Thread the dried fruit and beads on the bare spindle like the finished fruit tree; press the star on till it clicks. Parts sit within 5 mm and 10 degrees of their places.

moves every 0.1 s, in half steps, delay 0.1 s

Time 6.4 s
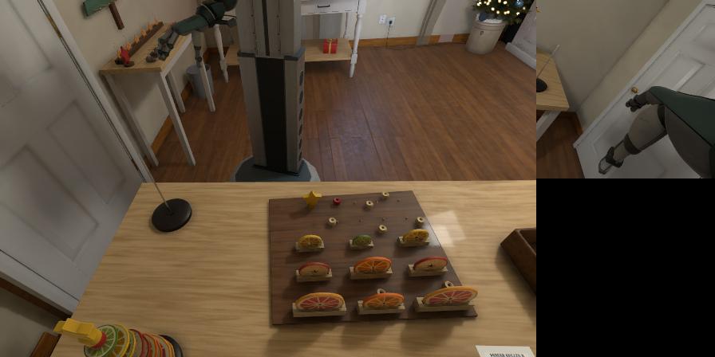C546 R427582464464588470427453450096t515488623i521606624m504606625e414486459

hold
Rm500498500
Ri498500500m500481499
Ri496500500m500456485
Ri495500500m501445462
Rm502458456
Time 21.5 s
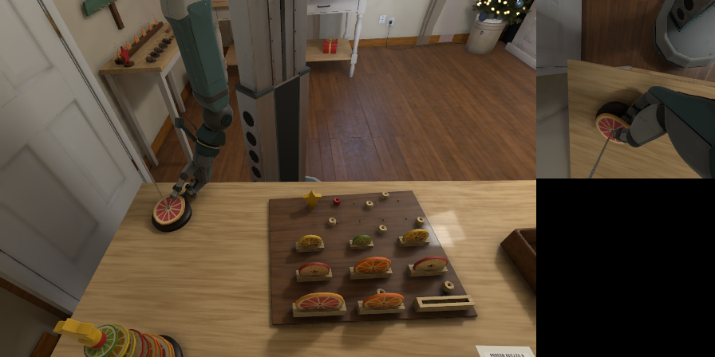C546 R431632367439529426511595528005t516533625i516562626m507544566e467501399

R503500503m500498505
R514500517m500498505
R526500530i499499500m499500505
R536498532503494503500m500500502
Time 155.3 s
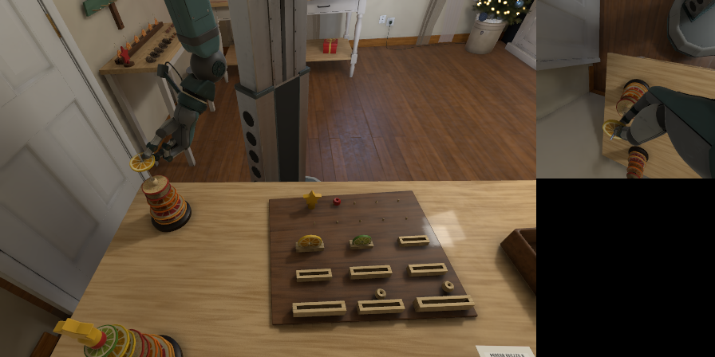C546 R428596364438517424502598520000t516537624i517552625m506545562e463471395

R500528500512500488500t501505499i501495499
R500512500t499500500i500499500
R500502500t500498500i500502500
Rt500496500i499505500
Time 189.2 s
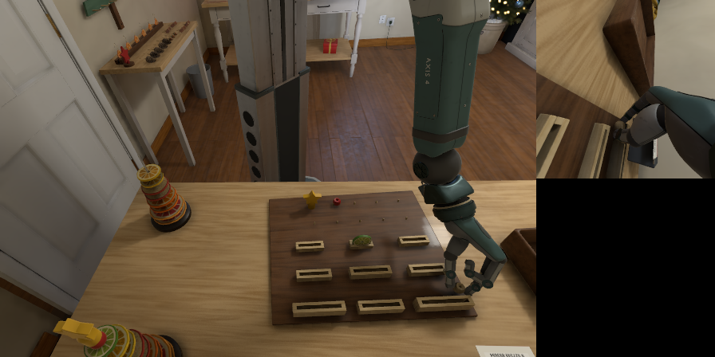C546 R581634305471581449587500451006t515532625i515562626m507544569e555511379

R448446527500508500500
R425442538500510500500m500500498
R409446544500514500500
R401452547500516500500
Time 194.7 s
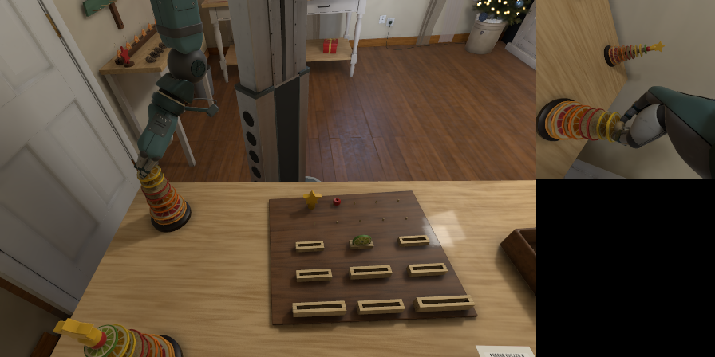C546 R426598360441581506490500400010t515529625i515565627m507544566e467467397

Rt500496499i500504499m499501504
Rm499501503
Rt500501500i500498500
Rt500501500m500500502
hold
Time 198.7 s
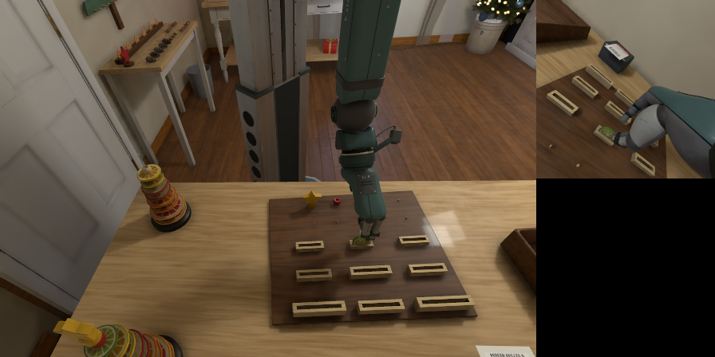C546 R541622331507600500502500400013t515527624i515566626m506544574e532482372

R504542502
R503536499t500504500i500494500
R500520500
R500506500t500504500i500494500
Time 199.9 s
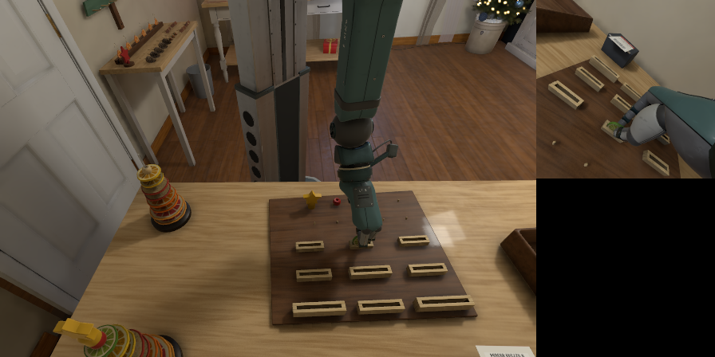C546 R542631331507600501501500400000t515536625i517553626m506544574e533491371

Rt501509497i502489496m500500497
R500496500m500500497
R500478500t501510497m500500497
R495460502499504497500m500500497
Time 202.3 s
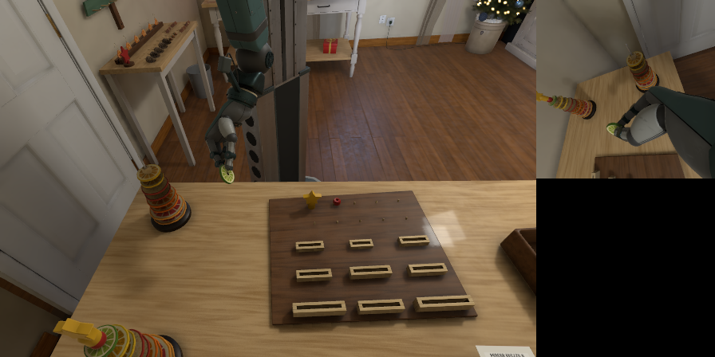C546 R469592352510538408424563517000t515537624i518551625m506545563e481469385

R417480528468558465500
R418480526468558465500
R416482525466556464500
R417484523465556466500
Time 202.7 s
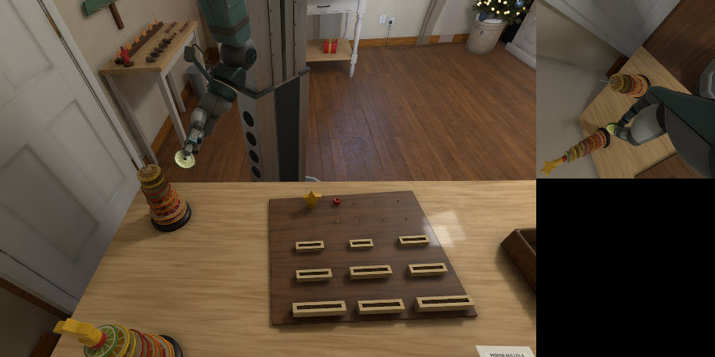C546 R450587357476517405455585527000t516537624i518551625m506545563e473467391

R424488522466550469500
R432496519468544474500
R449506516478532481500
R469514510485520489500
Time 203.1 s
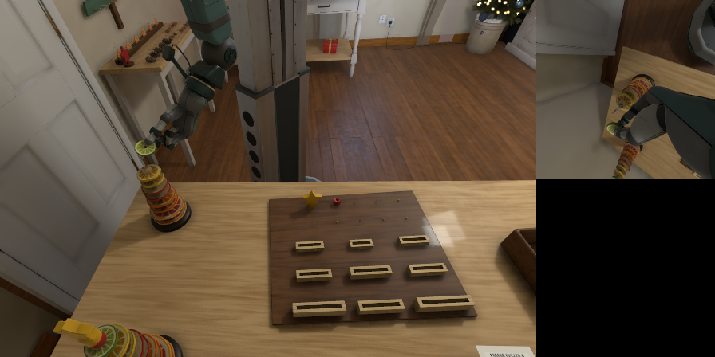C546 R433584362444503417485598514000t516537624i518551625m506545563e468466397

R485510504494510495500
hold
R499500502
R501500503500500500500
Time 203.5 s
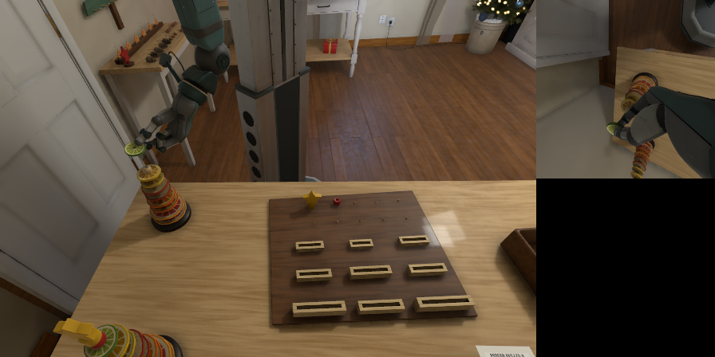C546 R428585363436501423491599509000t516537624i518551625m506545563e466468398

hold
R500510500
R498518499503500499500
R498520499503500497500
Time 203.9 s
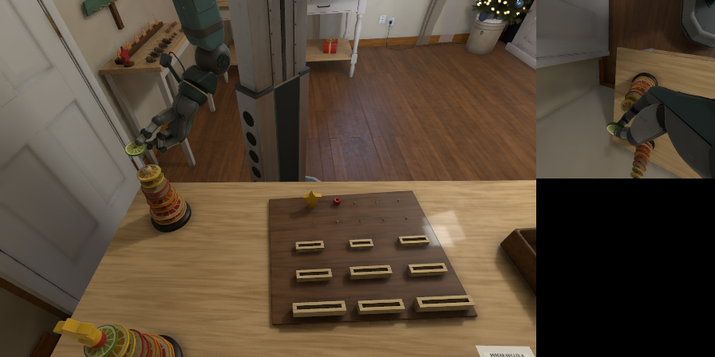C546 R428586364436501423491599509000t516537624i518551625m506545563e465469398

R500516500503500497500
R502514501507500494500
R500514500512500488500
R498512499516500483500
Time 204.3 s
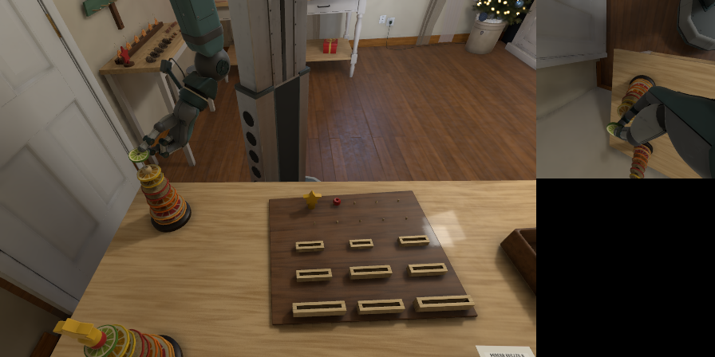C546 R428590363437506423494599512000t516537624i518551625m506545563e465470397

R500510500517500482500t501507498i500493498
R500504500512500488500t501502499i500498499
R501502498505500494500t500499500i500501500
Rt500497500i501503500
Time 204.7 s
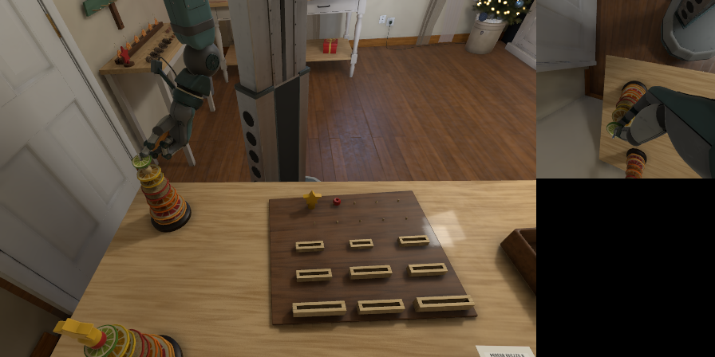C546 R428593363438521424505597523000t516537624i517552626m506545563e466466398

R500500500t500496500i500504500
Rt500496500
Rt500496500
hold
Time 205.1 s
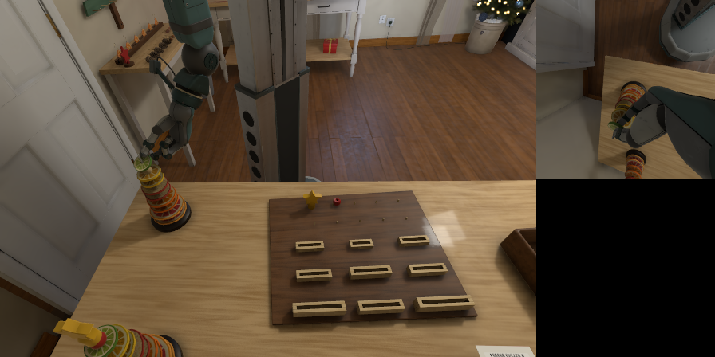C546 R428593363438522425506597524002t516534624i517556625m506545563e466466398

hold
R513500515t500497501
R527500532
R537502539505494504500t500502501i499503500m500500502
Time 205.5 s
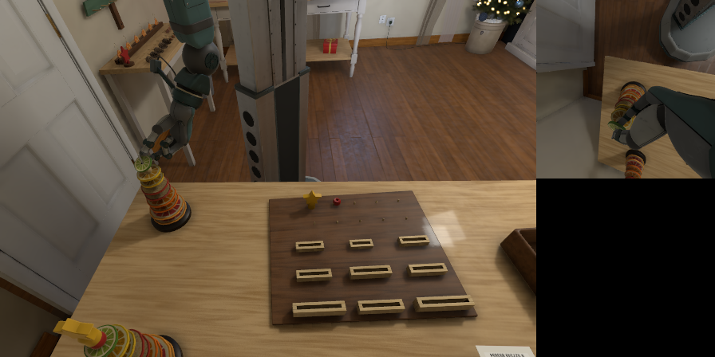C546 R429593365438522425506597524005t516531624i517556626m506545563e466466398

R547504537508484510500t500498500i499509500m500499507
R560510532515468520500t499494500i498512500m500500505
R570514525524454529500m500500503
R570516519527446532500m500499504
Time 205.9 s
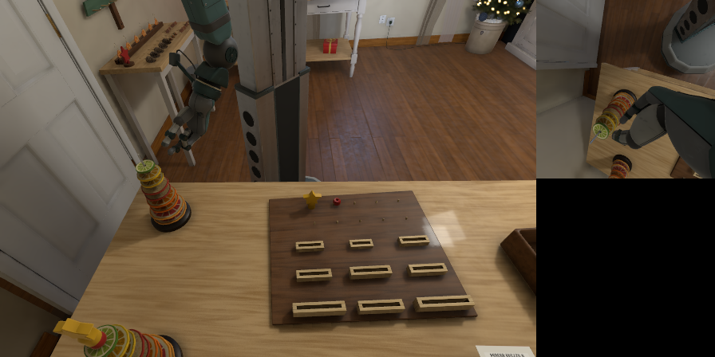C546 R440594372446523419495595530010t516529624i516564625m506544568e466468398

R569516512528444535500
R566516506528442535500m500499504
R563514502527442537500
R564514499527440537500m500501502
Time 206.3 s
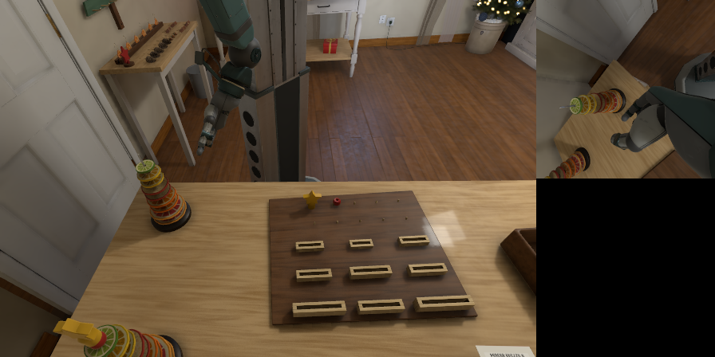C546 R456598375476532408457581539017t515524625i515569626m506543572e467475394

R563514498527440537500
R562512495525442536500
R560512494524442538500
R560512494524440538500
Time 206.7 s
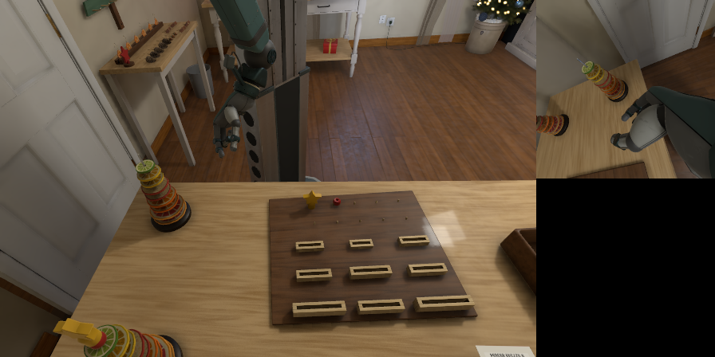C546 R470602375506548412422557526017t515524625i515569626m507544574e472480389

R561512493523440537500
R560512490520440538500
R558512489520440538500
R557512491519440540500
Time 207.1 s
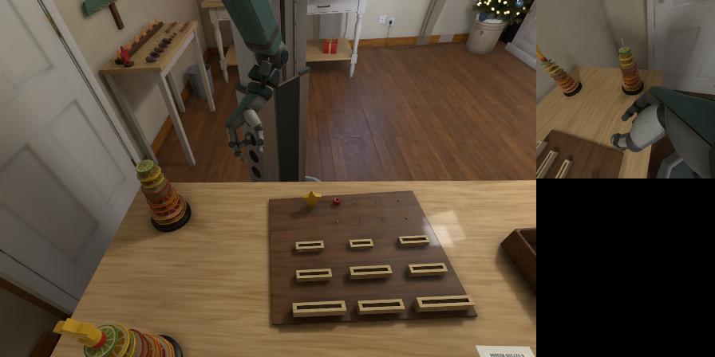C546 R483605375525567430405530494017t515524625i515569626m507544574e478484384

R559512492517440539500
R560512490516440538500
R558514489515440540500
R558514489514438542500
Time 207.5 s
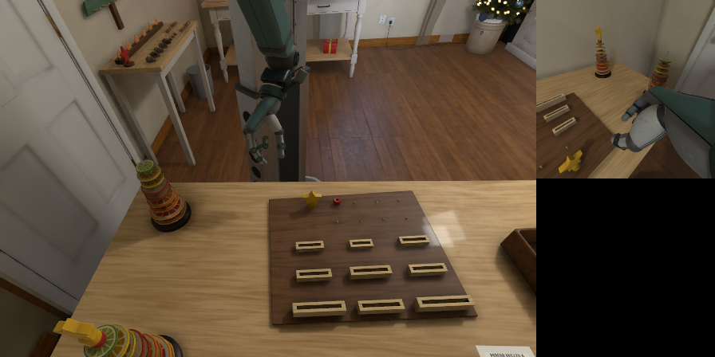C546 R496608374529583453411505454017t515524625i515569626m507544574e488486378

R560514490512438541500
R559516492510440540500
R559516492508440539500
R557516491508440541500
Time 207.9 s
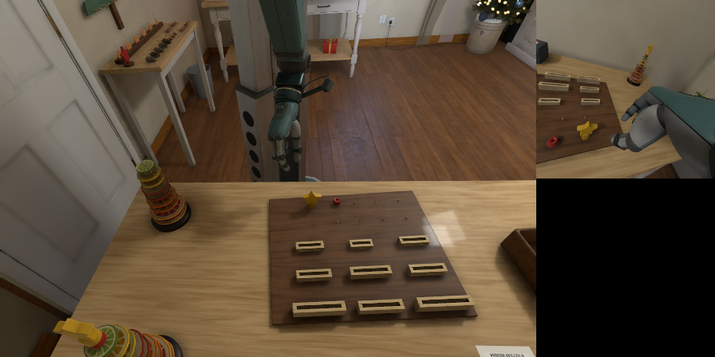C546 R507612373518594473443488419017t515524625i515569626m507544574e500488374

R557518491505440542500
R558520494503440541500
R558522494503440541500
R556522493500440542500
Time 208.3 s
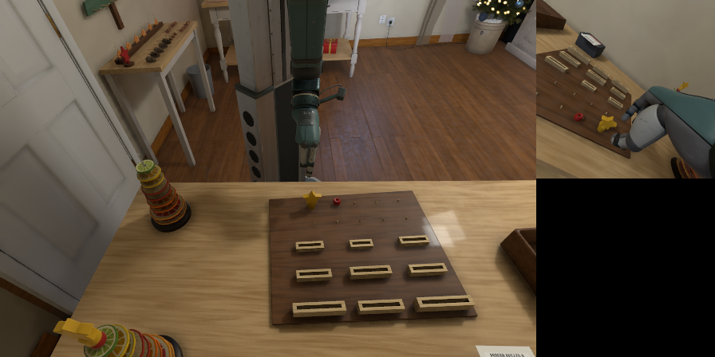C546 R518616372498598481490480402017t515524625i515569626m507544574e515491371

R555524495498440543500
R553526494496440542500
R553528496496442542500
R549530494494444541500
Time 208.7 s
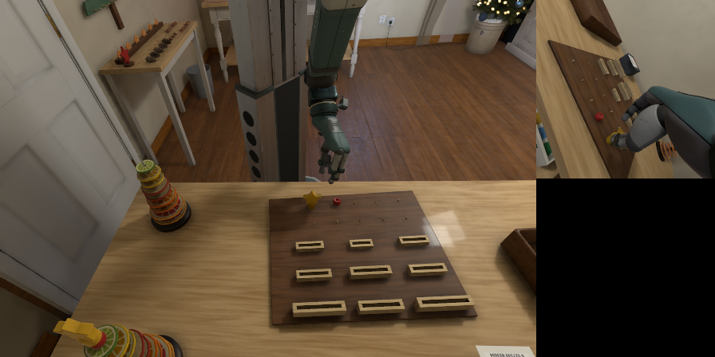C546 R529622370476593473540484410017t515524625i515569626m507544574e529495371

R545532492492446541500
R533532491495460531500
R519528491495476520500
R509516495498488510500
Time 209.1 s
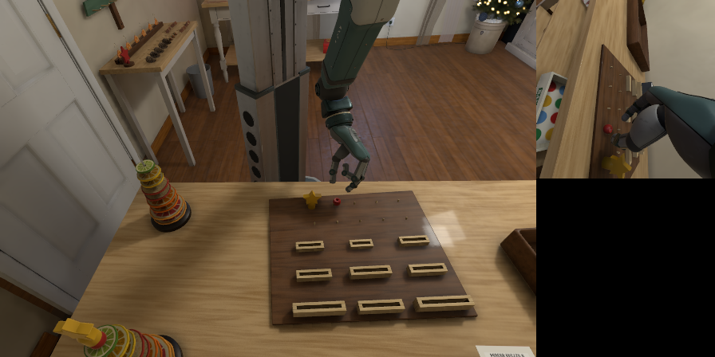C546 R537628367464583458573497432017t515524625i515569626m507544574e540502373

hold
hold
hold
R491514491500504500500
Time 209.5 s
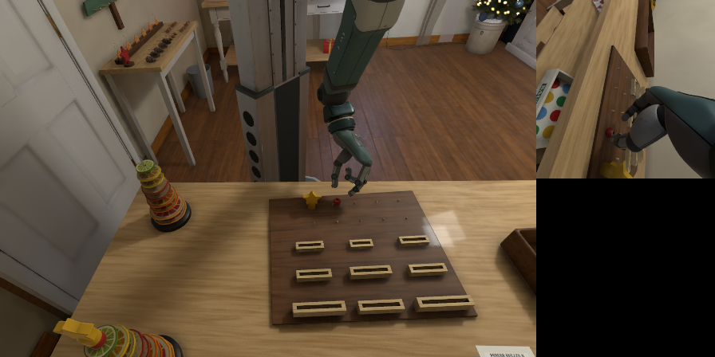C546 R538630367462581455577500436017t515524625i515569626m507544574e541503373

R483530484500506500500
R482534481500506500500
R485528484500506500500t500506500i500494500
R493516492
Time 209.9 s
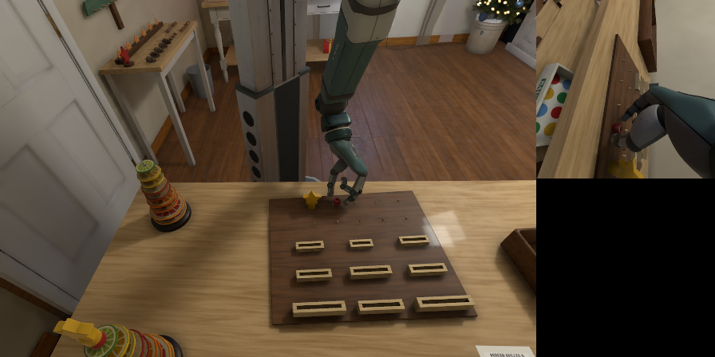C546 R535636363461581456574500433017t515524625i515569626m507544574e538507373

Ri500494500
R500500500t500505500i500494500
Rt500505500i500494500
Rt500501499i500497499
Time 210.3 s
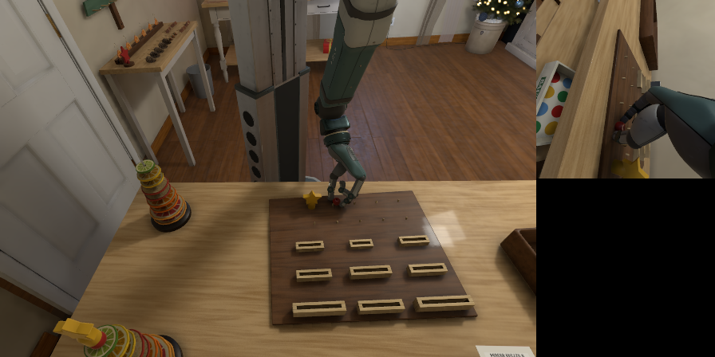C546 R535637363460581457574500432008t515530625i515563626m507544574e537509373

Rt501505498i501494498m500500498
Rt501504498i501495498m500500497
Rt501506499i501495499m500500497
Rm500500497
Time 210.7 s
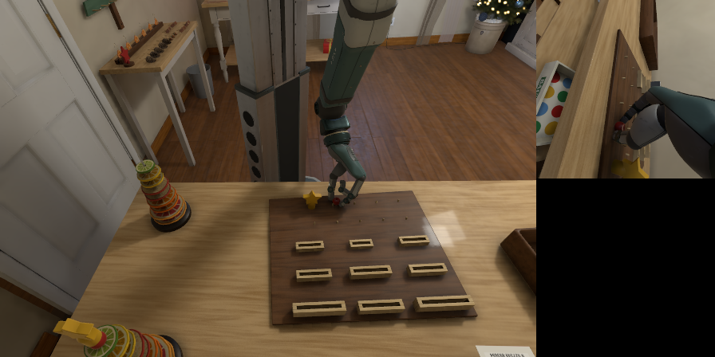C546 R535637363460581457574500432008t515530624i515561626m507544572e537509373

R500498500m500500497
R500488500
R500476500
R497458503
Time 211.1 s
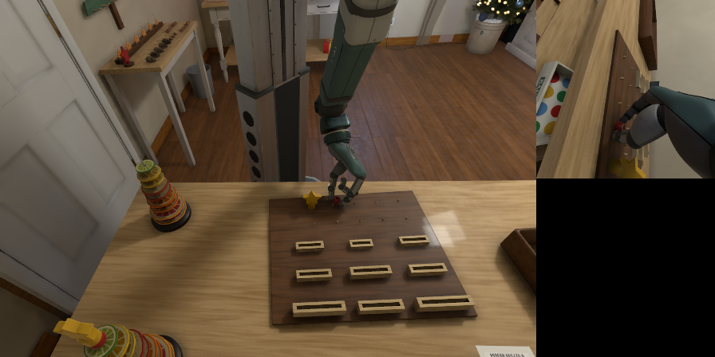C546 R535635363460581457574500432008t515530625i516561626m507544569e537508373

R489440506500504500500
R469422514501510498500
R446410521501518498500
R425412520501524498500
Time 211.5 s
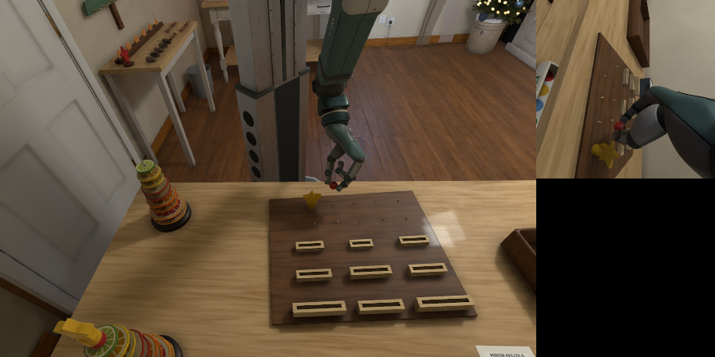C546 R530621365459581459570500429008t515530625i516562626m507544569e535496371

R407422516500530500500
R395436509500534500500i500494498m500500499
R389444502500536500500t501506498i501493498m500500498
R385452496500536500500
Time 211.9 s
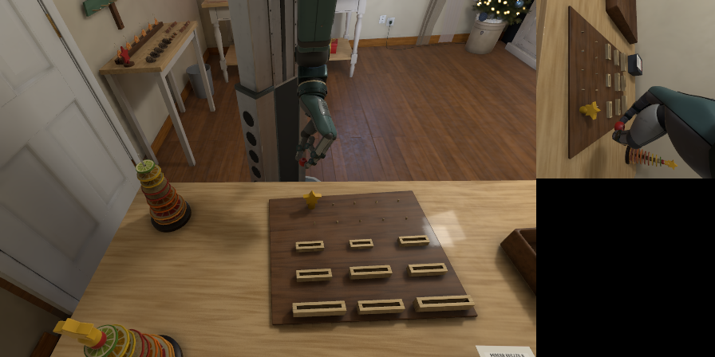C546 R510605368451582470552500414007t515530625i515561626m507544568e517480371

R381456491499536502500
R380460489499534502500t500506499
R381462485501530503500
R380464482501528503500
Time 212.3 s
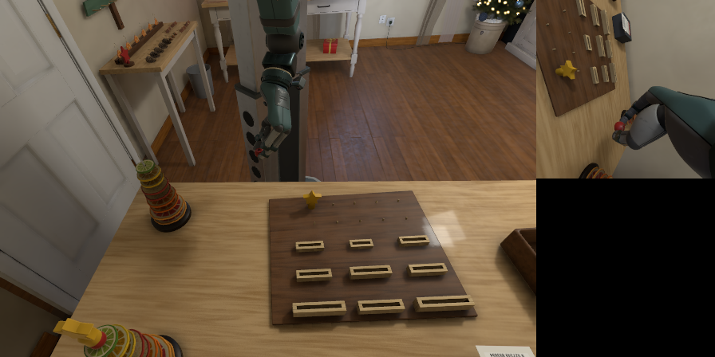C546 R485596367445582483528499404008t515530624i516561626m507544567e497467379

R380464482499526502500
R380466482499526502500
R380466482502522501500
R380468484502522501500
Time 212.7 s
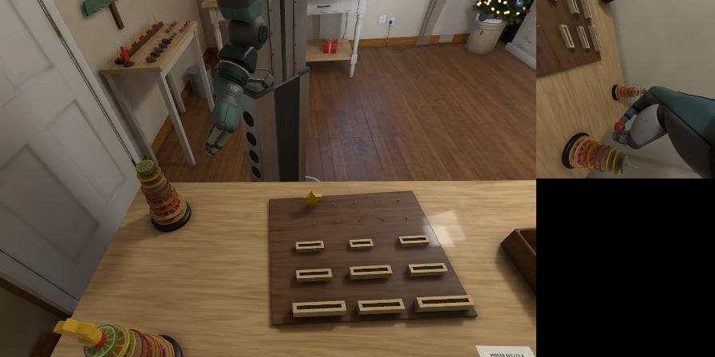C546 R460588363442581494509500400008t515530625i516561626m507544567e483456389

R381468487499520502500
R388472490499518502500
R398478493499516502500
R425492496500512500500
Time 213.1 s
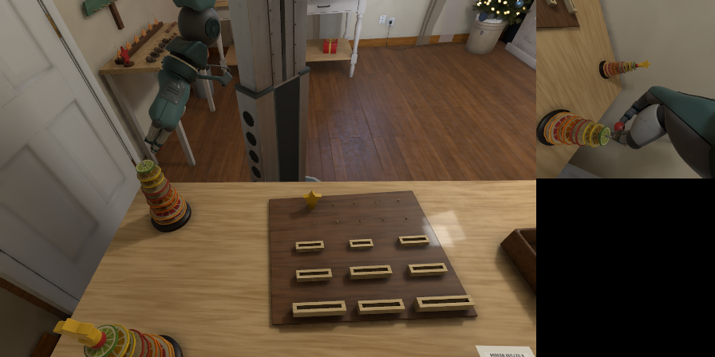C546 R435582360442581503495500400008t515530625i516561626m507544567e475450399

R452504500
R478506501500502500500t501506499i500495499
Rt501505499i500496499
R499500502499500502500
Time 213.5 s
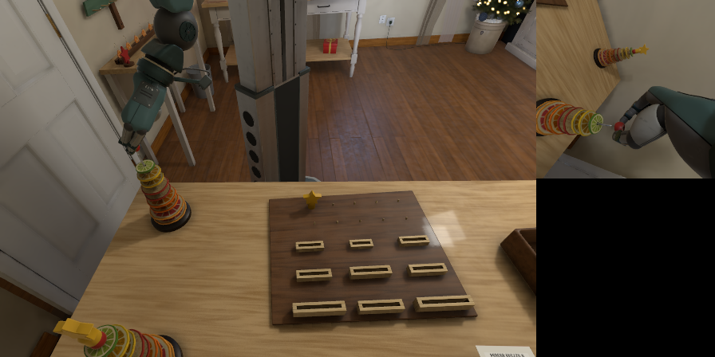C546 R426582359442581506490500401008t515530625i515561626m507544567e471452401

Rm500500501
hold
hold
R501508498
R501516498
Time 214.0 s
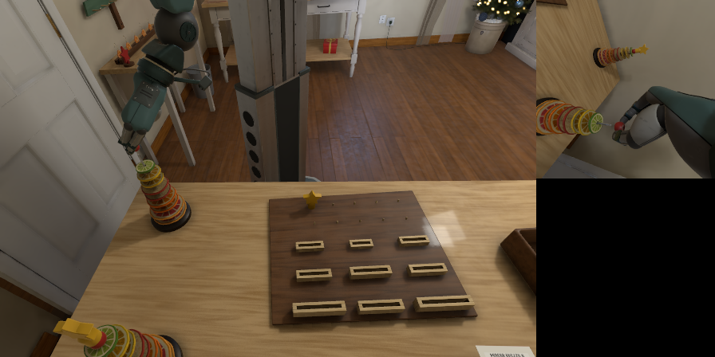C546 R426582360441581506490500400008t515530625i515561626m507544568e471452401

R500518500
R500518500
R500520500
R500526500
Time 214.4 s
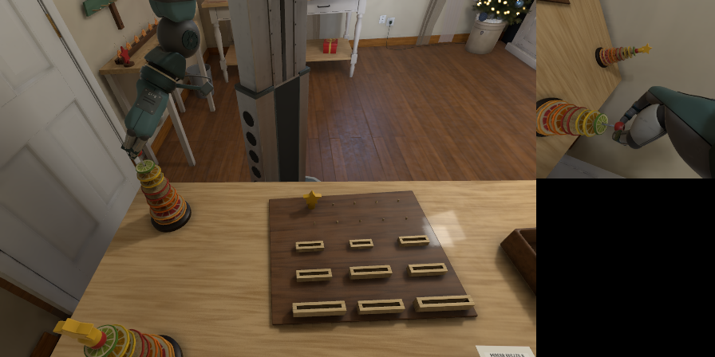C546 R426586359441581506490500400008t515530625i515561626m507544568e470455400

R500532500
R500534500t501504499i501496499
R500522500t500501500i500499500
Rt500499500i500501500
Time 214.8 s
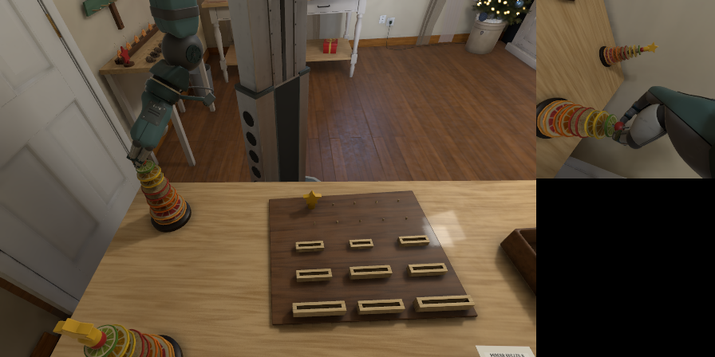C546 R426592359441581506490500400008t515530625i515561626m507544568e468461398

Rt500497500i499503500
Rt500495500i499505500
Rt500493500i500509499m500500502
Rt500496500i500506500
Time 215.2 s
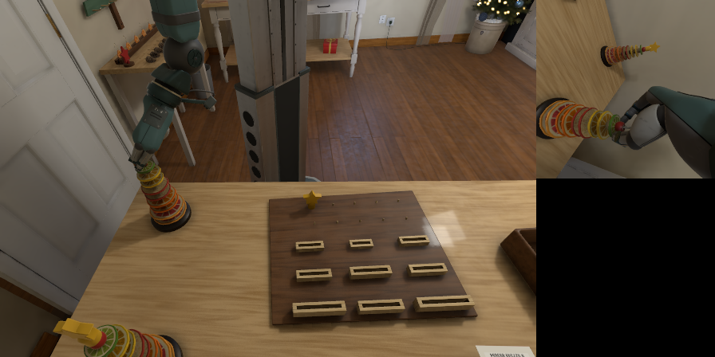C546 R426593360441581506490500400012t515527625i515564626m507544568e468462398

Rt500499500i500503500m499501503
Rm499500502
Rm500500502
Rm500500502
Ri500499500m500500502
Rm500500502
